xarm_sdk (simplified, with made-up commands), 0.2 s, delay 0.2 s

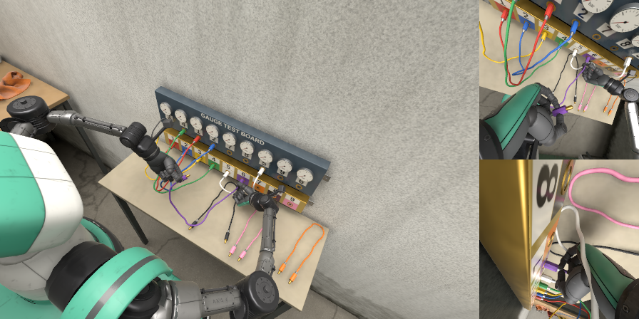R 576 -148 93, 35 94 -2, -2 -2 -100, 0, tips 14 42 104, 18 59 107, 7 45 63, -10 43 56, -22 42 51. L 372 -42 270, -21 -86 -47, -52 -30 80, 3, tips 18 -34 106, 18 -60 107, 7 -45 63, -10 -43 56, -22 -42 51. Base. Camera 45 -386 967, 58 26 -77, 50 -86 8
right.set_servo_cartesian([576.3, -148.1, 93.1, -91.3, 0.5, -20.6])
right.set_gripper_position(0)
right.move_thumb(14.3, 42.4, 103.7)
right.move_index(18.4, 58.6, 106.8)
right.move_middle(6.6, 44.9, 62.7)
right.move_ring(-9.9, 43.2, 56.1)
right.move_little(-21.8, 41.8, 50.6)
left.set_servo_cartesian([372.1, -42.3, 270.0, 120.4, -22.6, -26.5])
left.set_gripper_position(26)
left.move_thumb(17.9, -34.4, 106.0)
left.move_index(18.4, -59.6, 107.2)
left.move_middle(6.5, -45.0, 62.8)
left.move_ring(-9.7, -43.0, 55.9)
left.move_little(-21.9, -42.1, 50.8)
base.move(0.0, 0.0, 0.0)

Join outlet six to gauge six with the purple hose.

right.set_servo_cartesian([577.9, -147.6, 93.3, -90.9, -0.6, -20.7])
right.set_gripper_position(124)
right.move_thumb(17.2, 24.9, 106.9)
right.move_index(16.9, 68.7, 107.8)
right.move_middle(6.6, 43.2, 72.9)
right.move_ring(-9.9, 40.6, 65.0)
right.move_little(-21.3, 39.6, 57.2)
left.set_servo_cartesian([375.5, -42.2, 268.8, 120.3, -22.3, -26.4])
left.set_gripper_position(0)
left.move_thumb(19.5, -45.4, 100.8)
left.move_index(20.2, -49.6, 102.0)
left.move_middle(6.6, -45.0, 62.9)
left.move_ring(-10.3, -43.5, 55.3)
left.move_little(-22.2, -42.0, 51.0)
base.move(0.3, 0.0, 0.0)
